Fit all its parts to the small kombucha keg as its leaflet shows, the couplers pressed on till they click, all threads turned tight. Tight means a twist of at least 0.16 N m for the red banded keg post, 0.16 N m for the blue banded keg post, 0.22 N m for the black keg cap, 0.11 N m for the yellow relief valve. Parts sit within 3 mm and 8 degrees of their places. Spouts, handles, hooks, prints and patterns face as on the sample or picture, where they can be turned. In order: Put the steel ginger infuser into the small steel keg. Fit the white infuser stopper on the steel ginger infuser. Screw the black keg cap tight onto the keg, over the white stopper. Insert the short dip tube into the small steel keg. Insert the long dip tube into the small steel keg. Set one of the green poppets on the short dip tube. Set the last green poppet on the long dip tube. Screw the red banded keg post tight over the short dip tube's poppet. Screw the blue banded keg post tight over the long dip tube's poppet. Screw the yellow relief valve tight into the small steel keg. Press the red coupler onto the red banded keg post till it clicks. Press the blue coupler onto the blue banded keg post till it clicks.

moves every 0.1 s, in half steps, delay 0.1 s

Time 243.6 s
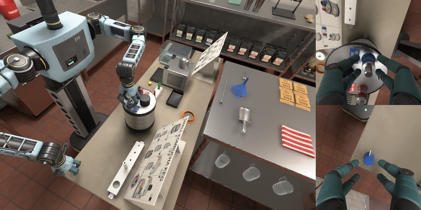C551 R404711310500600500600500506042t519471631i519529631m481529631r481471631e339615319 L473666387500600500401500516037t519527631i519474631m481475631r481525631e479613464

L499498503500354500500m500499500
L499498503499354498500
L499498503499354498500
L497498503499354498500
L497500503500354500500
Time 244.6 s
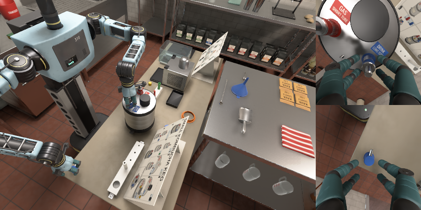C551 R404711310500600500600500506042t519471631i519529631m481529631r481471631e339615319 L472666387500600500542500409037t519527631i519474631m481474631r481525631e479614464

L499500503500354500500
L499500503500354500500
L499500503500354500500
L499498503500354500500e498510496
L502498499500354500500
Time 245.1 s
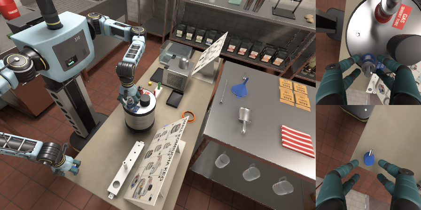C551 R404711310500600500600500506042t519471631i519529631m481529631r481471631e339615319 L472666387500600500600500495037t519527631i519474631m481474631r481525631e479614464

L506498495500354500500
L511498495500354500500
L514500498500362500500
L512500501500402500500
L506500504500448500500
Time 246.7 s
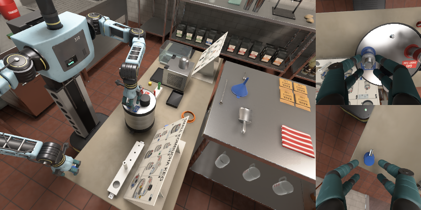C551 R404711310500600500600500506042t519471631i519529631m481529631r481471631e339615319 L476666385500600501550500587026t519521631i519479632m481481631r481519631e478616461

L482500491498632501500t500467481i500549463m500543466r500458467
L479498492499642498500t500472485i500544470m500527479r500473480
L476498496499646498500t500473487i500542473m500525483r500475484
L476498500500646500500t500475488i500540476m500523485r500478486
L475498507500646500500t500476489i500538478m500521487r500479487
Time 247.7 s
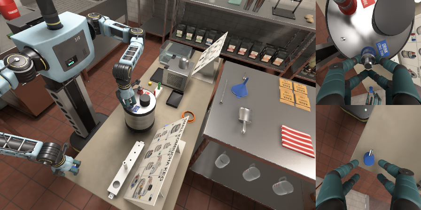C551 R404711310500600500600500506042t519471631i519529631m481529631r481471631e339615319 L469666384500600500560500420022t519519630i519481631m481495626r481505626e477614461

L497498526500646500500t500483493i500529486m500513493r500488493
L501498526500646500500t500484494i500527488m500511494r500489494
L505498526500646500500i500526489m500510495r500490495
L511498524500646500500t500485495r500491496
L516498519500646500500i500525490m500509496
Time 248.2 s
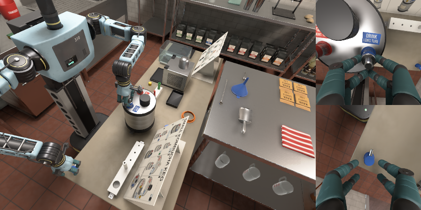C551 R404711310500600500600500506042t519471631i519529631m481529631r481471631e339615319 L468666389500600500458500409022t519519630i519481631m481494626r481505626e479614465

L518498516500646500500t499486495i500524490r500492496
L521500512500646500500i501522491m500507497r500493497
L521500508500646500500t500488496i501520492m500506497r500495498
L521500503500646500500i501519493m500504498r500496499
L522498499500646500500t500489497i501518494r500497499
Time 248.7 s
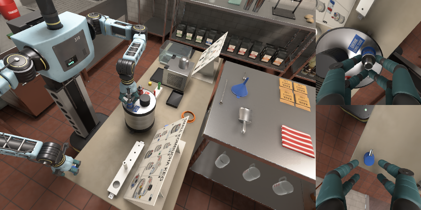C551 R404711310500600500600500506042t519471631i519529631m481529631r481471631e339615319 L472666392500600500400500494023t518519630i519481631m481494627r481506627e480614468

L519498493500644500500t500490497i501517494m500503499r500498499
L516500488500646500500t500491497m500502499
L513500485500646500500t500492498i501515495m500501500r500500499
L510500484500638500500i501514495m500499500r500501500
L506500489500598500500t500493498i501513495
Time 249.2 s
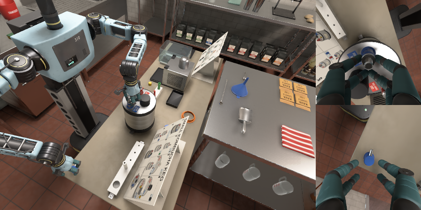C551 R404711310500600500600500506042t519471631i519529631m481529631r481471631e339615319 L476666390500600500448500585023t519520631i519480631m481493627r481507627e480613466

Li501514495
Lt500491498i501515495m500502500r500499500
Lt499489496i501518493m500505498r500496498
Lt499488496i501519493r500495498
Lt500491497i501514495m500503498r500497498
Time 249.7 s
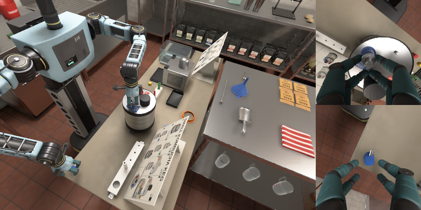C551 R404711310500600500600500506042t519471631i519529631m481529631r481471631e339615319 L477666388500600501488499599023t519520631i519480631m481493627r481508627e479613464

L497498503498498501500t500497500i500505499m500501500r500499500
L495498504500494500500t501502500i500499500m500498500r500502500
L491500504500486500500t500504500i500497500m500496501r500504501
L486500502500474500500t500505500i500495500m500494501r500506501
L479500503500440500500t500507500i500493499m500486502r500513502
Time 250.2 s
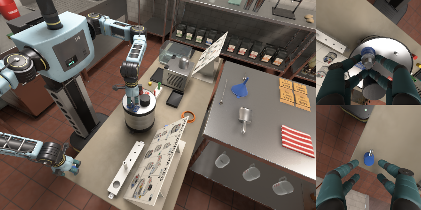C551 R405711310500600500600500506042t519471631i519529631m481529631r481471631e339615319 L477666388500600500485500599027t519522631i519478631m481492627r481509627e479613465

L479498503500402500500t500503500i500496500m500486503r500513503
L481498502500376500500m500488502r500512502
L486498498500364500500m500492502r500508502
L490498498499362498500i500501500
L496498500499362498500
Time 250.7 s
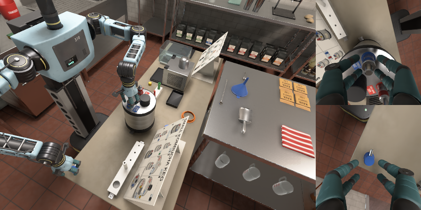C551 R404711310500600500600500506042t519471631i519529631m481529631r481471631e339615319 L473666388500600500426500567037t519527631i519473631m481477630r481523630e479613464

L496500502500362500500
L497500503500362500500m500499500
L492500510500362500500
L488498517499362498500
L479498516500364500500
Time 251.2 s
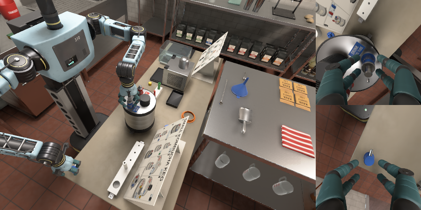C551 R404711310500600500600500506042t519471631i519529631m481529631r481471631e339615319 L472666387500600501404500471037t519526631i519474631m481474631r481525631e479614464

L475498512500370500500
L479500507500408500500
L486500504
L495500503500484500500
hold
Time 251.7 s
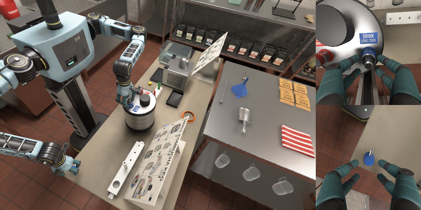C551 R404711310500600500600500506042t519471631i519529631m481529631r481471631e339615319 L468666389500600500454500411037t519526631i519474631m481474631r481525631e479614465

L499498503
Lt500494500i500506500m500506500r500494500
L500498504500504500500t500488500i500512500m500512500r500489500
Lt500491500i500509500m500509500r500492500
L500498504500506500500t500494498i500512497m500511497r500489497
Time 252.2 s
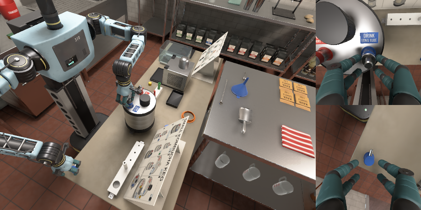C551 R404711310500600500600500506042t519471631i519529631m481529631r481471631e339615319 L468666389500600500455500411027t519522631i519478631m481478631r481521631e479614465

L500500504500508500500t500484492i500526487m500523488r500477488
L501500506500516500500t500474486i500539475m500534477r500466478
L501498506500526500500t500473486i500540474m500530479r500470479
L505498511498558501500t500471486i500541474m500525483r500475483
L509498514498590501500
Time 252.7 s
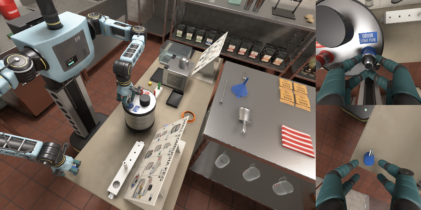C551 R404711310500600500600500506042t519471631i519529631m481529631r481471631e339615319 L468667390500600501447500415022t519519630i519482631m481495625r481505625e479614466

L513498514498616501500
L517498512500624500500
L518498509499626498500
L518498505500622500500
L515498504498604501500
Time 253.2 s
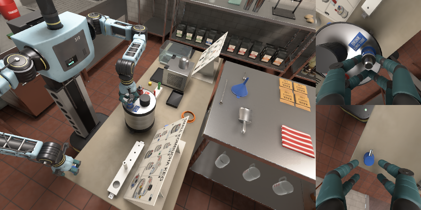C551 R404711310500600500600500506042t519471631i519529631m481529631r481471631e339615319 L471667392500600501403500477022t519519630i519482631m481495626r481505626e480614468

L512498501498582501500
L509498500498566501500
L509498500500558500500
L506498499500556500500
L506498499500556500500
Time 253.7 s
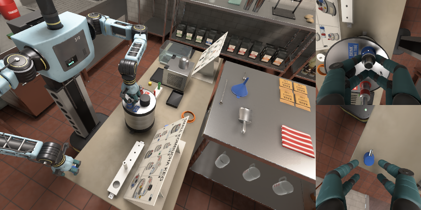C551 R404711310500600500600500506042t519471631i519529631m481529631r481471631e339615319 L474667392500600500408500539022t519519630i519482631m481495626r481505626e480614468

L505498497500558500500
L505498496500556500500
L502498495500546500500
L500498496500534500500
L500498500498524501500
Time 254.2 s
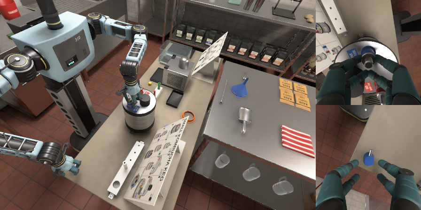C551 R405711310500600500600500506042t519471631i519529631m481529631r481471631e339615319 L476667391500600501430500572021t520519630i519482631m481495626r481505626e480613467

L500498500498520501500
L500498500498520501500
L500498500500520500500
L500498500500520500500
L500498500500520500500
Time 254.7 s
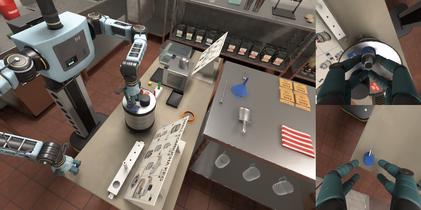C551 R404711310500600500600500506042t519471631i519529631m481529631r481471631e339615319 L476667390500600500442500582021t520519630i519482631m481495626r481505626e480613467

L500498500500520500500t498473487i501541474
L500498500500520500500i501541474
L500498500500520500500i501541474
L500498500500520500500i501541473
L500498500500522500500i501541474
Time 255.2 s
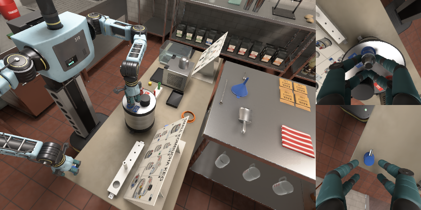C551 R404711310500600500600500506042t519471631i519529631m481529631r481471631e339615319 L477667389500600500454500589021t519519630i519482631m481495626r481505626e480613466

L499498503500500500500i501541474
Li501541473
Li501541473
Li501541473
Li501541473
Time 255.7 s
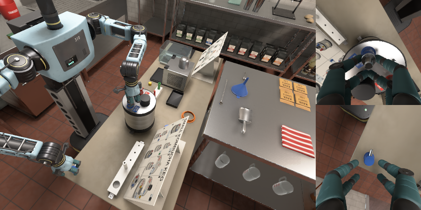C551 R404711310500600500600500506042t519471631i519529631m481529631r481471631e339615319 L477667389500600500456500590021t519519630i519482631m481495626r481505626e480613466

Lt499475489i501538477m500523485r500477485
Lt500488496i501519492m500511494r500489494
L499500503t500501500i500499500m500499500r500501500
Lt500502500i500497500m500498500r500502500
Lt500504500i500496500m500496500r500504500
Lt500508500i500493500m500487502r500513502
Lt499509501i500493500m500484504r500516504
Lt499504501i500495500m500485504r500515504
Li500498500m500489503r500511503
Lt500498500
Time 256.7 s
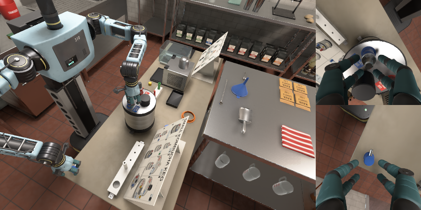C551 R404711310500600500600500506042t519471631i519529631m481529631r481471631e339615319 L477667389500600500456500590040t519529631i519473631m481480630r481520629e479613466

Lm500496501r500504501
L499496503
hold
L499478503
L500456504
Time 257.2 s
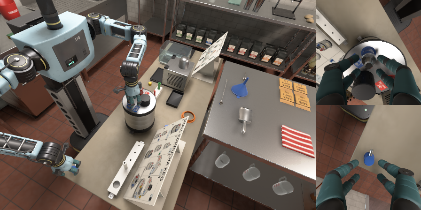C551 R404711310500600500600500506042t519471631i519529631m481529631r481471631e339615319 L477666389500600500456500590039t519527631i519472631m481473631r481527631e479613466

L497432508500488500500
L492422517500474500500
L480436547500444500500
L468464588500414500500
L463500621500390500500
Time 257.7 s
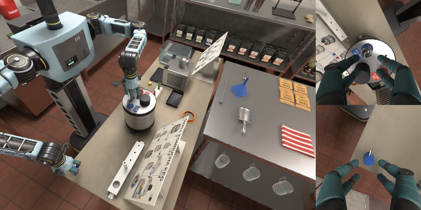C551 R404711310500600500600500506042t519471631i519529631m481529631r481471631e339615319 L476654392500600500445500583039t519527631i519472631m481473631r481527631e480608468

L465528638500378500500
L473548641501374502500
L480560637501374502500
L490568635502374504500
L498572633501376502500
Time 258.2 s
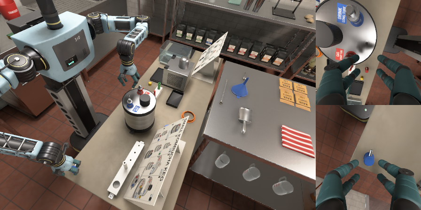C551 R404711311500600500600500506042t519471631i519529631m481529631r481471631e339615319 L469659418501600499401501512039t519527631i519472631m481473631r481527631e483611494

L507576634503376501500
L514578630503376501500
L525580625501376502500
L534582621501376502500
L543582617501376502500
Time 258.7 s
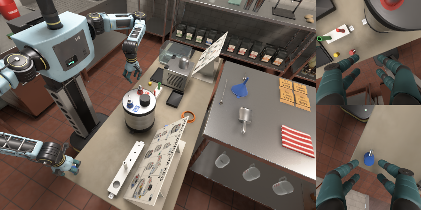C551 R404711310500600500600500506042t519471631i519529631m481529631r481471631e339615319 L472675446500600499431500428039t519527631i519472631m481473631r481527631e475617522

L550582613503376501500
L560584606502376499500
L569584600502376499500
L573590592502376499500
L575594582502378499500e491502509
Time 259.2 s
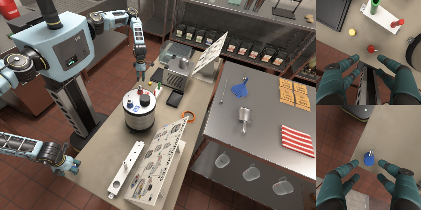C551 R404711311500600500600500506042t519471631i519529631m481529631r481471631e339615319 L483693469499600499516499401039t519527631i519472631m481473631r481527631e461619540

L564590561502404499500e505508496
L545580541501440497500
L524558520501472497500
L510534507
L503514501
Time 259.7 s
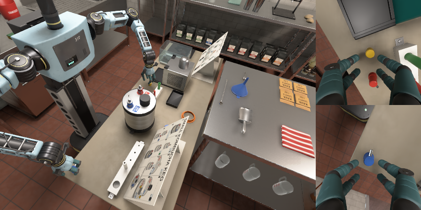C551 R405711311500600500600500506042t519471631i519529631m481529631r481471631e339615319 L496712482499600500572500431039t519527631i519472631m481473631r481527631e461622540

L500504500
hold
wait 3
L497498499
L497500497
hold
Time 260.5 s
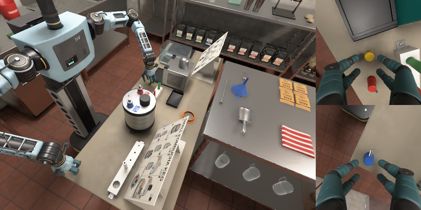C551 R404711311500600500600500506042t519471631i519529631m481529631r481471631e339616319 L496713482500600500572500431039t519527631i519472631m481473631r481527631e461622539

hold
hold
L496512495t500498500i500502500m500501500r500499500
L493526490t500494499i500508498m500509498r500492498
L493534490501498502500t500499500i500501500m500502500r500499500
L497532493i500500501
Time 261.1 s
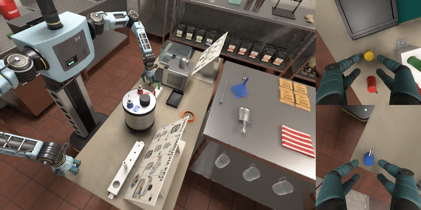C551 R404711311500600500600500506042t519471631i519529631m481529631r481471631e339616319 L495715481500600500572500431035t519525631i519474631m481474631r481526631e462623538

Li500498501m500497501
Lt500501500m500498500
hold
L498500501
hold
hold
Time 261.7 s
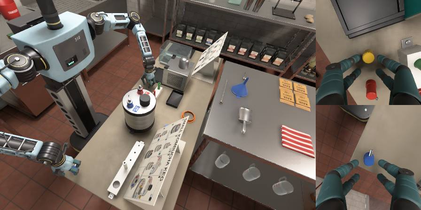C551 R404711311500600500600500506042t519471631i519529631m481529631r481471631e339615319 L495720480499600500573501432035t519526631i519475631m481475631r481526631e463625536

hold
Lt500488500i500512500m500512500r500488500
hold
Lt500491500i500508500m500508500r500491500
Lt500497498i500507497m500505498r500495498
Lt500493496i500515493m500510495r500490495
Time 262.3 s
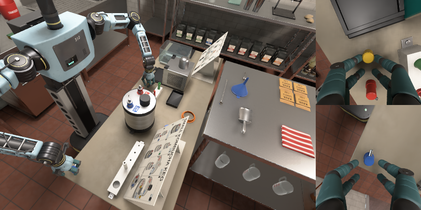C551 R404711311500600500600500506042t519471631i519529631m481529631r481471631e339615319 L495720480499600500573501432021t519518632i519481632m481485631r481515631e463625536

Lt500489494i500521490m500516492r500484492
Li500519492m500513494r500487494
Lt500487495i500519492m500509496r500491496
Lt500489497i500516494m500504499r500496499
Lt500493499i500510497m500498501r500502501
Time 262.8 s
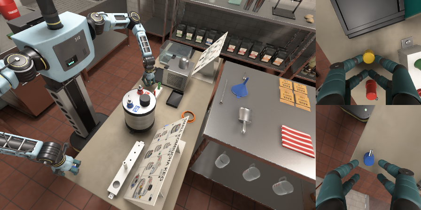C551 R405711311500600500600500506042t519471631i519529631m481529631r481471631e339616319 L495720480499600500573501432019t519518630i519483631m481494626r481506626e463625536

Lt500495500i500509498m500497502r500503502
hold
L495482498499494498500t500494498
L490454492499484498500
L478424477500466500500
